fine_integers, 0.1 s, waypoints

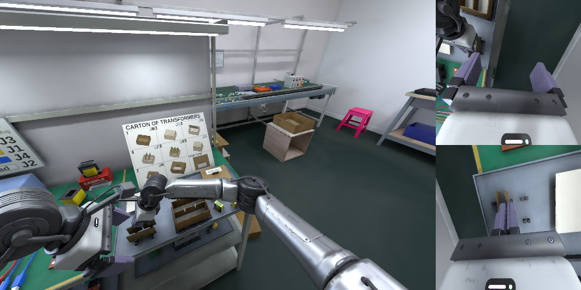R 637 -45 74, 18 51 -84, 94 -33 0, 2. L 485 -9 253, -4 -41 -91, -97 24 -6, 94. Base. Camera 224 -61 609, 61 -57 -55, -69 -73 0
63674,-4481,7440,-22371,-15814,-6544,183,48513,-939,25338,17203,-22281,4419,9400,0,0,0

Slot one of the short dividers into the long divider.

63396,-5114,10220,-22450,-15724,-6576,294,48520,-942,25343,17202,-22282,4419,9400,-5,3,2
